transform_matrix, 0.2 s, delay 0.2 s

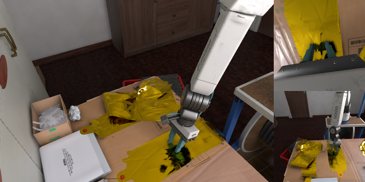R 689 -196 15, 32 2 -95, 6 -100 0, 37. Camera 975 162 688, -29 -70 -65, -90 44 -7
matrix: 0.947 0.062 0.315 0.689 0.059 -0.998 0.019 -0.196 0.316 0.001 -0.949 0.015; gripper: 0.037

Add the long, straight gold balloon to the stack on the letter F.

matrix: 0.948 0.062 0.311 0.690 0.060 -0.998 0.018 -0.196 0.312 0.002 -0.950 0.012; gripper: 0.033
